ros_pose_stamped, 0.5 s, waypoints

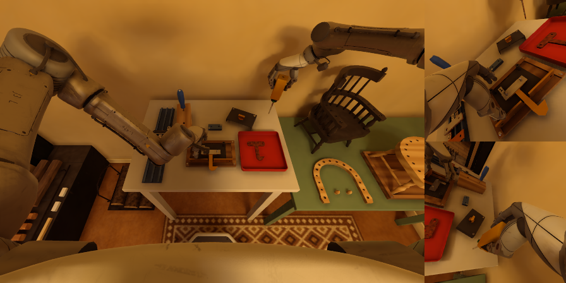R 738 -291 222, 3 -2 -100, 43 90 0, 36, tips 14 23 134, 25 75 136, 7 75 136, -11 75 131. L 523 51 71, 0 -4 -100, -97 25 -1, 81, tips 11 -5 135, 25 -102 137, 7 -103 135, -11 -44 69. Base. Head 0 55. Camera 130 -1 680, 57 0 -82, 0 -100 0
right_pose: {position: {x: 0.7383, y: -0.2908, z: 0.2224}, orientation: {x: 0.222, y: 0.975, z: -0.005, w: 0.019}}
right_gripper: {position: 0.0358}
right_thumb: {thumb_x: 0.0141, thumb_y: 0.0233, thumb_z: 0.1337}
right_index: {index_x: 0.0248, index_y: 0.0750, index_z: 0.1357}
right_middle: {middle_x: 0.0070, middle_y: 0.0754, middle_z: 0.1355}
right_ring: {ring_x: -0.0109, ring_y: 0.0754, ring_z: 0.1311}
left_pose: {position: {x: 0.5229, y: 0.0515, z: 0.0710}, orientation: {x: 0.614, y: -0.789, z: 0.015, w: 0.012}}
left_gripper: {position: 0.0809}
left_thumb: {thumb_x: 0.0110, thumb_y: -0.0053, thumb_z: 0.1354}
left_index: {index_x: 0.0254, index_y: -0.1022, index_z: 0.1365}
left_middle: {middle_x: 0.0068, middle_y: -0.1027, middle_z: 0.1354}
left_ring: {ring_x: -0.0105, ring_y: -0.0436, ring_z: 0.0691}
base: {forward: 0.0000, left: 0.0000, turn_left: 0.000}
head: {pan: 0.000, tilt: 0.959}

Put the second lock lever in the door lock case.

right_pose: {position: {x: 0.7384, y: -0.2907, z: 0.2241}, orientation: {x: 0.222, y: 0.975, z: -0.005, w: 0.019}}
right_gripper: {position: 0.0207}
right_thumb: {thumb_x: 0.0171, thumb_y: 0.0623, thumb_z: 0.1197}
right_index: {index_x: 0.0227, index_y: 0.0524, index_z: 0.1284}
right_middle: {middle_x: 0.0058, middle_y: 0.0624, middle_z: 0.1305}
right_ring: {ring_x: -0.0108, ring_y: 0.0702, ring_z: 0.1300}
left_pose: {position: {x: 0.5177, y: 0.1235, z: 0.0750}, orientation: {x: 0.368, y: -0.930, z: 0.004, w: 0.003}}
left_gripper: {position: 0.0951}
left_thumb: {thumb_x: 0.0097, thumb_y: 0.0051, thumb_z: 0.1339}
left_index: {index_x: 0.0254, index_y: -0.1072, index_z: 0.1352}
left_middle: {middle_x: 0.0068, middle_y: -0.1069, middle_z: 0.1349}
left_ring: {ring_x: -0.0105, ring_y: -0.0436, ring_z: 0.0718}
base: {forward: 0.0000, left: -0.0001, turn_left: 0.000}
